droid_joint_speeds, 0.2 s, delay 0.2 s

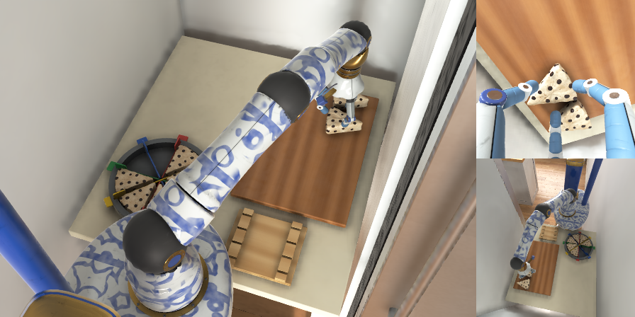R joints 28 66 19 50 -19 67 -46, 646 -223 73, -1 0 -100, 84 55 -1, 56, tips 0 -36 147, 32 18 146, -31 18 146. Torso joints 574. Base. Camera -295 -298 1167, 54 21 -82, 32 -95 -3

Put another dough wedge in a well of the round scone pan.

[-0.02, 0.09, -0.02, -0.03, -0.01, -0.07, 0.01, 0.55, 0.000, 0.000, 0.000, 0.000, 0.000, 0.000, 0.000, 0.000, 0.000, 0.000, 0.000, 0.000, 0.00]
